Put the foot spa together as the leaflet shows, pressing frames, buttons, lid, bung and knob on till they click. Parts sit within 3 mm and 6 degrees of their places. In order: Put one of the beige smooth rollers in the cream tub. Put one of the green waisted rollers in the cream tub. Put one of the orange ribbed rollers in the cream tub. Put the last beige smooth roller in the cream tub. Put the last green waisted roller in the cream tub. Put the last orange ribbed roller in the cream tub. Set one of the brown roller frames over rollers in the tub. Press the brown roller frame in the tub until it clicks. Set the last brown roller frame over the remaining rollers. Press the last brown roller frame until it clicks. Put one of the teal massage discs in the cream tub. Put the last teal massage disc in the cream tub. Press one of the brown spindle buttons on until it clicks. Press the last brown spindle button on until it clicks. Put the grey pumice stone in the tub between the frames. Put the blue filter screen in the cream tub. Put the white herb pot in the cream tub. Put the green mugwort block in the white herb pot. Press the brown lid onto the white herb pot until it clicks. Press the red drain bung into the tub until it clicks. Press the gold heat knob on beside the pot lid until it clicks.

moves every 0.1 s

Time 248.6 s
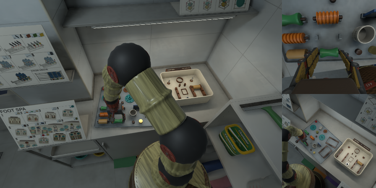C554 R462717354500600500600500503072e496557314

R502498499500500500479
R501499500
R501499500
hold
hold
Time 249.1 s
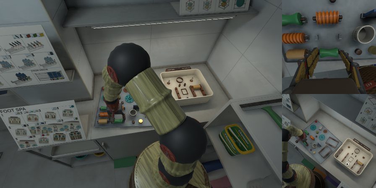C554 R462718354500600500600500503072e496557315

hold
hold
hold
hold
hold
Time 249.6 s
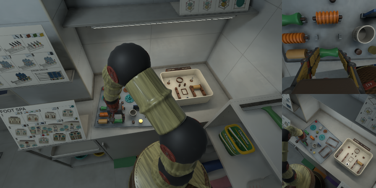C554 R462718354500600500600500503059e496557315

hold
hold
hold
R501498500500500500490
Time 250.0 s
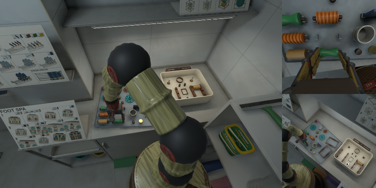C554 R462718354500600500600500503059e496557315

hold
hold
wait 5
R502498499
hold
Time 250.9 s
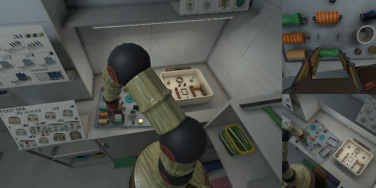C554 R462717354500600500600500503059e496557315

hold
hold
R501488499
R502476500
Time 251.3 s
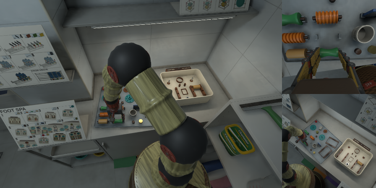C554 R462716353500600499600500503059e497556314

R506460502
R514453503
R526454510
R539464515499499500500
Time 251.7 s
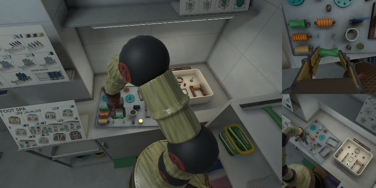C554 R467699355499600500600501503059e507546306

R549478520
R554489521500499499500
R556495522
R557496521501499498500
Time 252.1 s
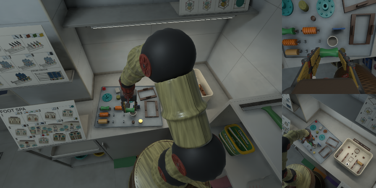C554 R487693364498600499600502504059e517543305

R557496521
R557495522500498499500
R557496522
R557496522
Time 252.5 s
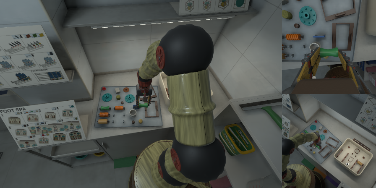C554 R509692373498600499600502506059e526542308

R557496521501499498500
R556496521
R556496521501499498500
R556496521500499498500
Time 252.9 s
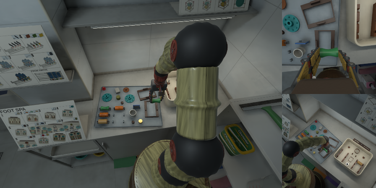C554 R531691381498600499600502508059e534543312

R556496522500498499500
R556496521
R556496521
R555496521501499498500
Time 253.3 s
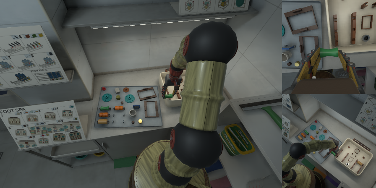C554 R551690389498600499600502509059e543546318

R555496520
R555496520500499498500
R556496520500499499500
R556496521500498499500
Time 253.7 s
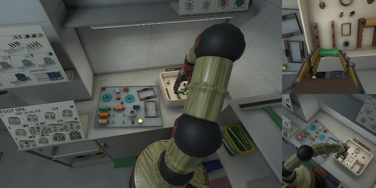C554 R576688399499600499599501511059e552550324

R556495521
R555496520501499499500
R554496521501499499500
R554497520
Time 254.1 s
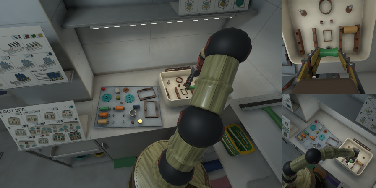C554 R598687408498600499599502513059e563557331

R553504520501499499500
R549515518501499499500
R535530513
R520541507
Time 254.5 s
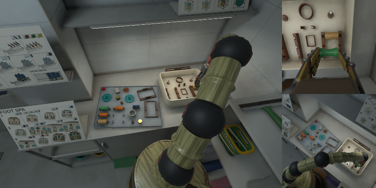C554 R617693416498600499599502514059e573568339

R508538502
R502527499501499499500
R499513498
hold
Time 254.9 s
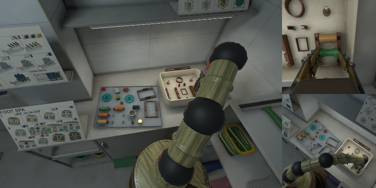C554 R619706416499600499599501515059e576574343

hold
hold
hold
hold
R499498498
